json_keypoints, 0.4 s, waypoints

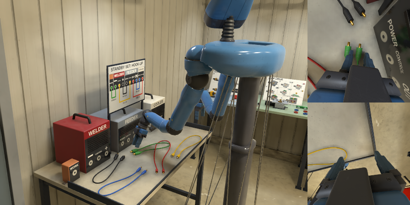R 390 -492 981, 0 0 -100, 0 -100 0, 94. L 565 110 897, 15 37 -92, 93 -37 0, 34. Base. Camera -523 1405 1713, 56 -77 -29, -80 -60 3
{"right": {"points": [389.5, -491.9, 1100.6, 389.8, -435.2, 980.5, 389.8, -549.2, 980.7]}, "left": {"points": [546.5, 65.3, 1007.0, 589.6, 100.1, 897.2, 539.5, 120.3, 897.2]}, "base": [0.0, 0.0, 0.000]}

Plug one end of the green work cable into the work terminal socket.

{"right": {"points": [389.7, -491.9, 1100.5, 390.0, -435.2, 980.4, 390.0, -549.2, 980.7]}, "left": {"points": [551.8, 65.5, 966.6, 594.1, 101.3, 856.8, 543.4, 120.3, 856.8]}, "base": [0.0, 0.1, 0.000]}
